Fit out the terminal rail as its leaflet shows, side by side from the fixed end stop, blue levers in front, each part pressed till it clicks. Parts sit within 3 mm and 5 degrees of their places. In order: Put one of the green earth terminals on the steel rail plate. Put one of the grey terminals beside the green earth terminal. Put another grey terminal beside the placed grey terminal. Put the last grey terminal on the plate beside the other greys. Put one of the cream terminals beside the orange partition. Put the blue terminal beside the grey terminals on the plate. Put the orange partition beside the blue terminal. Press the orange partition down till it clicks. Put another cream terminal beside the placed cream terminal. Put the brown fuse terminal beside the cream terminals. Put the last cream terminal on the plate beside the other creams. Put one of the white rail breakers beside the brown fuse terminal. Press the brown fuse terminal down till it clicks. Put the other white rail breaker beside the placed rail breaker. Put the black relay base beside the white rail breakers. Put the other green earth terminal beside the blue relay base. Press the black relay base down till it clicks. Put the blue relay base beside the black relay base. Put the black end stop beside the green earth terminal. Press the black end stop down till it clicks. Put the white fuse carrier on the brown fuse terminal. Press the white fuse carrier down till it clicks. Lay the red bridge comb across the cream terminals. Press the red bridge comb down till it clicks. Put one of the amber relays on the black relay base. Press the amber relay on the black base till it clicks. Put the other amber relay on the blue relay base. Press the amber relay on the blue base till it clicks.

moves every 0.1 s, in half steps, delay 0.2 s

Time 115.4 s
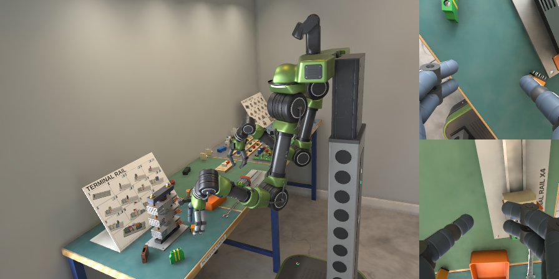C517 R521658648493599491576499435031t500474645i512522646m488522646e605654649 L471665517477597499461491592068t500543646i512458647m488458647e554654542

R413498607494562516500t500502500i500499500m500499500
R418498613494562516500t500492503i500507502m500508502
R423498620496560517500
R427500625498558516500
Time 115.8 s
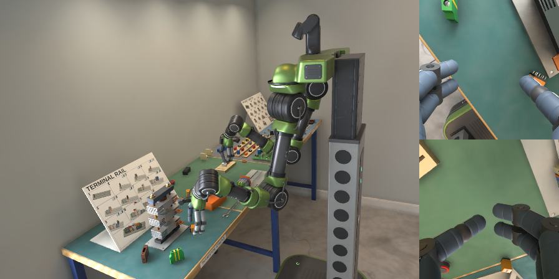C517 R507658663484598490551500414007t500488641i512512643m488512643e596651652 L471665517477597499461491592068t500543646i512458647m488458647e554654542

R433500628499556518500
R439502632499554518500
R443502637501552517500
R449502641503550516500
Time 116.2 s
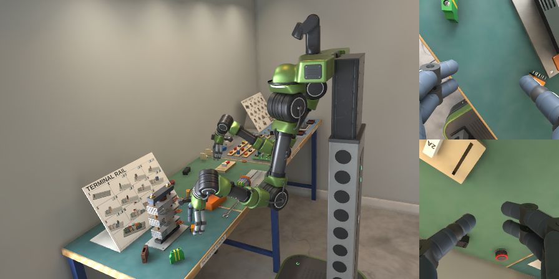C517 R493658683473596495519501402029t500476645i512522646m488522646e586646658 L471665517477597499461491592068t500543646i512458647m488458647e554654542

R455504645503550518500
R460506647503548518500
R466510651505546517500
R468512650505544517500
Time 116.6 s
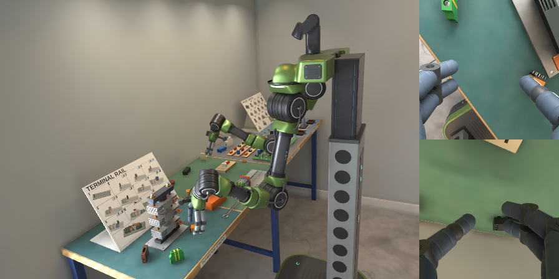C517 R483658707464593505489501401029t500476645i512522646m488523646e578641665 L471665517477597499461491592068t500543646i512458647m488458647e554654542

R471520643506538515500
R473528626505532513500
R477534594504522509500
R481534562503514507500
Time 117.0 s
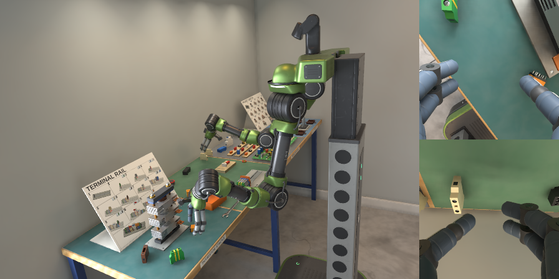C517 R477661732458589517464501407029t500476645i512522646m488523646e571633675 L471665517477597499461491592068t500543646i512458647m488458647e554654542

R487524531
hold
hold
hold
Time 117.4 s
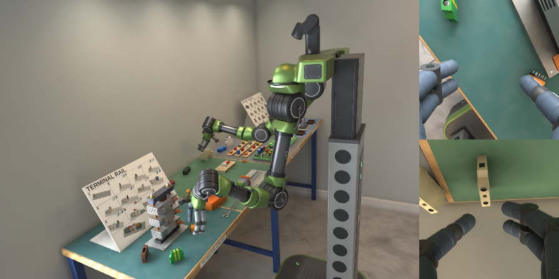C517 R473666745456587523454500411029t500476645i512522646m488523646e567627680 L471665517477597499461491592068t500543646i512458647m488458647e554654542

hold
R508514499
R513528499
R513542499498500501500
R509548501t500504500i500497500m500497500
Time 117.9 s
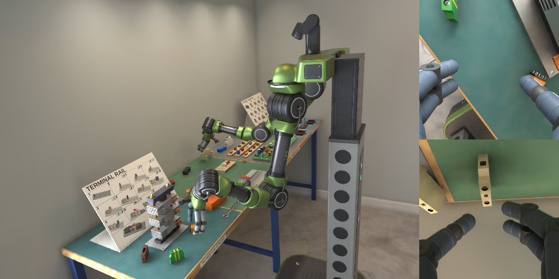C517 R472667746456587524454501411029t500476645i512522646m488523646e567627681 L471665517477597499461491592068t500543646i512458647m488458647e554654542

R504546500t500505500m500496500
R503538501t500508500i500492500m500492500
R502526499t500503499i500498500m500498500
R502514499t500515493i500489496m500489496
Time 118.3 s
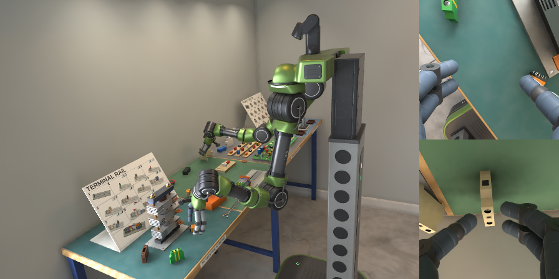C517 R474674746456587523454500411025t500479645i512520646m488521646e569629680 L471665517477597499461491592068t500543646i512458647m488458647e554654542

Rt500504500i500496500m500496500
Rt500501502i500498501
Rt500505499i500495499m500495499
R503498501t500520488i500484492m500484492
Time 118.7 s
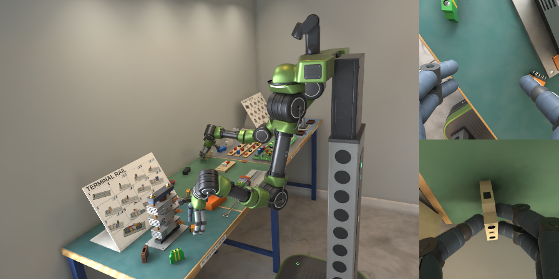C517 R473678746456587523454500411010t500487644i512514645m488514646e569629680 L471665517477597499461491592068t500543646i512458647m488458647e554654542

R503492501t500529480i500477488m500477488
R503484501t500525483i500479489m500479489
R503474501t500528483i500475488m500475488
R503468501t500528483i500474487m500474487
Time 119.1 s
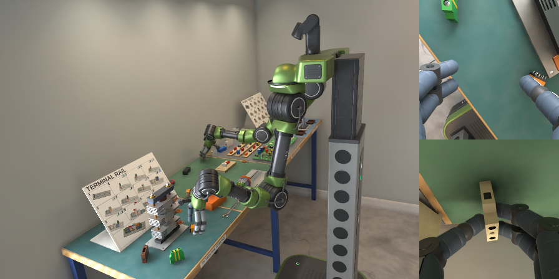C517 R474678746456587523454500411005t500490642i512512645m488513645e569629680 L471665517477597499461491592068t500543646i512458647m488458647e554654542

R503474501t500528482i500473486m500473486
hold
hold
hold
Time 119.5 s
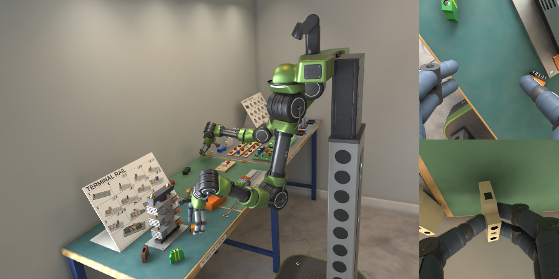C517 R474673746456587523454500411005t500490642i512512645m488513645e569628680 L471665517477597499461491592068t500543646i512458647m488458647e554654542

R501476497500498500500
R498456490497494499500
R492436466491482495500
R489432439483468492500
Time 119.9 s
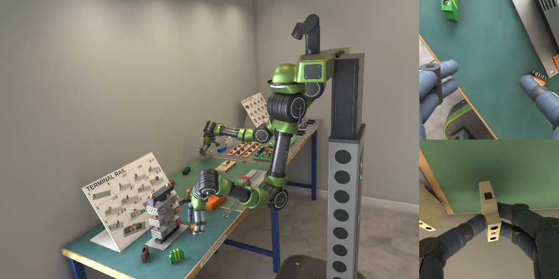C517 R473672746456587523454500411005t500490642i512512645m488512645e569628680 L471665517477597499461491592068t500543646i512458647m488458647e554654542

R487442412477454488500
R489460398475444487500
R492478390476436489500
R496488389477432492500
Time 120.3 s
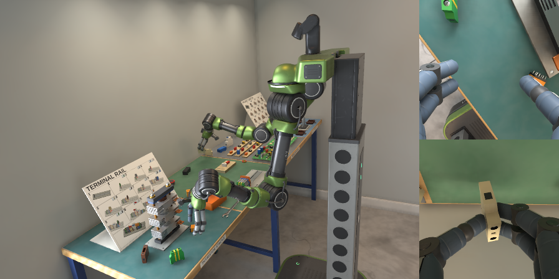C517 R471661732458591503475492403005t500490642i512512645m488512645e567628679 L471665517477597499461491592068t500543646i512458647m488458647e554654542

R501492389480430493500
R504496392483430496500
R509498394484428498500
R512502395487426501500t500528483
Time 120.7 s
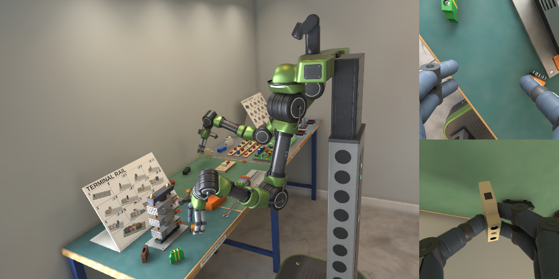C517 R471660713467592477514481403005t500490642i512512645m488512645e568630677 L471665517477597499461491592068t500543646i512458647m488458647e554654542

R513504399489424505500
R514508401491424508500
R517514402492424512500
R517520406492424517500
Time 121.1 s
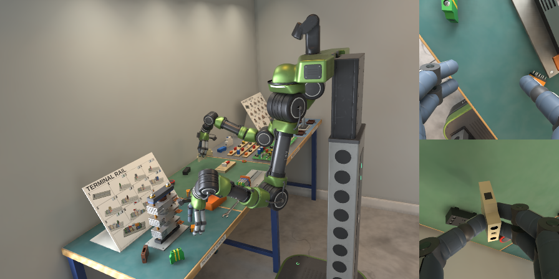C517 R473660697478590461549476416005t500490642i512512645m488512645e570632675 L471665517477597499461491592068t500543646i512458647m488458647e554654542

R517532417495432519500
R516538430495442519500
R514544451495460515500
R509542470498476510500
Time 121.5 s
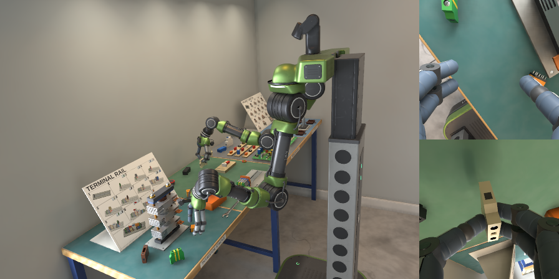C517 R475664682489587451581479445005t500490642i512512645m488512645e573636672 L471665517477597499461491592068t500543646i512458647m488458647e554654542

R507532486498488505500
hold
hold
hold
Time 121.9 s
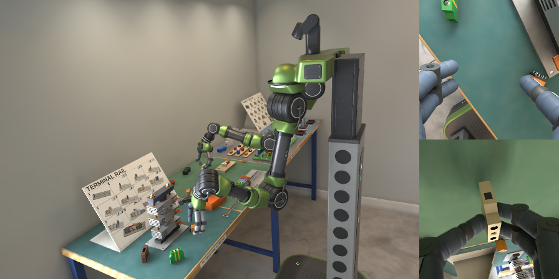C517 R477671676492585449589483458005t500490642i512512645m488512645e577639670 L471665517477597499461491592068t500543646i512458647m488458647e554654542

R503498501
Rt500527484i500472485m500473485
R503506501
R503520501
R503530501
R503532501
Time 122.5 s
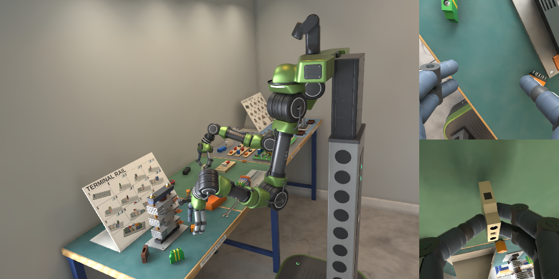C517 R477672676492585448589483458005t500490642i512512645m488512645e577639670 L471665517477597499461491592068t500543646i512458647m488458647e554654542

R503526501
R503522501503502501500
R502518499
hold
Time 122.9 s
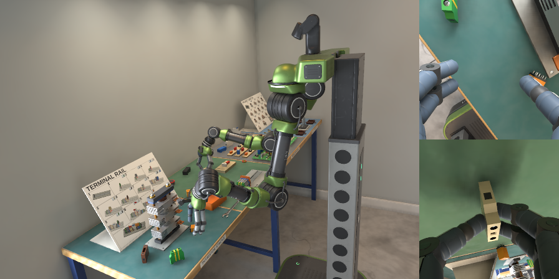C517 R477677676492585448589483458005t500490642i512512645m488512645e578639669 L471665517477597499461491592068t500543646i512458647m488458647e554654542

R502504499500500500500
hold
hold
hold
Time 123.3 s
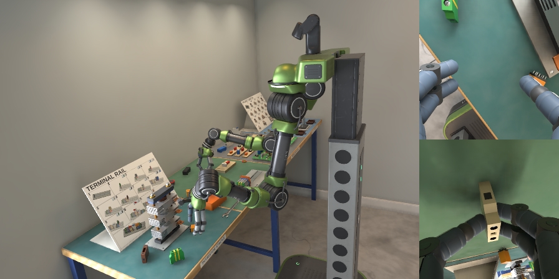C517 R476679676491586449589484457005t500490642i512512645m488512645e578640669 L471665516477597499461491592068t500543646i512458647m488458647e554654542

R503498501
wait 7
Rt500520490i500480490m500480491
Rt500506498i500494498m500494498
Rt500499500i500501500m500501500
Rt500498500i500502500m500502500
Rt500497500i500503500m500503500
hold
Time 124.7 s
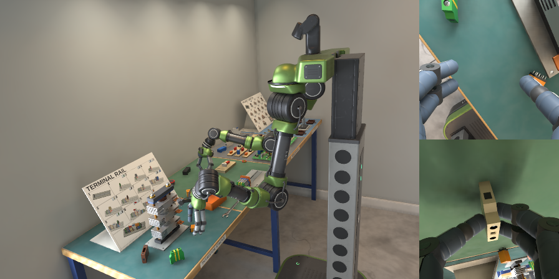C517 R476678676492586449589483457010t500487643i512515646m488515646e578640669 L471665517477597499461491592068t500543646i512458647m488458647e554654542

hold
Rt500497501i500502500m500502500
Rt500494502i500505501m500504501
Rt500493502m500504501
R503494501m500504501
R503478501t500497501i500502500
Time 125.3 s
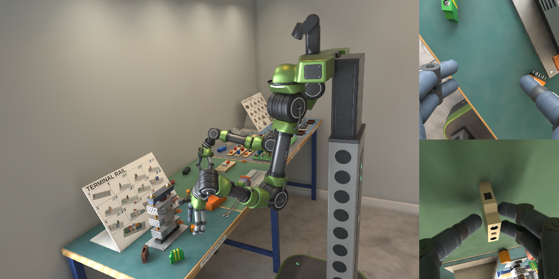C517 R476679676492586449589483457021t500481644i512520646m488519646e578640669 L471665517477597499461491592068t500543646i512458647m488458647e554654542

R503460501t500498501
R503444501
R504434498499502498500t500495500i500505500m500505500
R507426495503512486500t500487500i500513500m500513500
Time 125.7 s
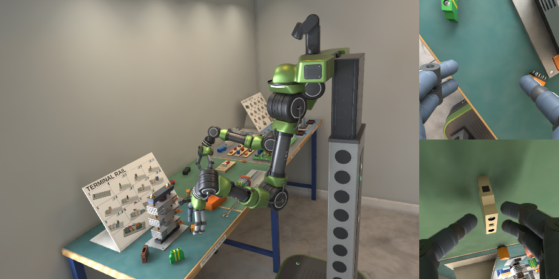C517 R476675676492586449589483457026t500478645i512521646m488521647e578639669 L471665517477597499461491592068t500543646i512458647m488458647e554654542

R507424491506528473500
R507438486511548460500
R508460483517564454500
R508480483522576454500
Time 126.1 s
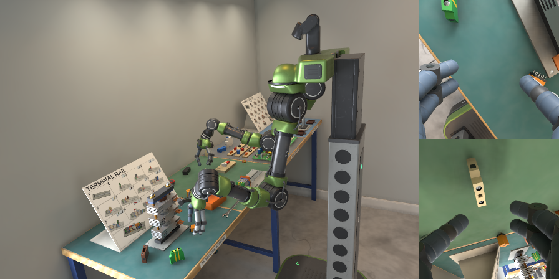C517 R477663675495587451583477449049t500467646i512532647m488532647e574637669 L471665517477597499461491592068t500543646i512458647m488458647e554654542

R505490487524582459500
R503496492530586468500
R500500496533586475500
R500504500538586482500
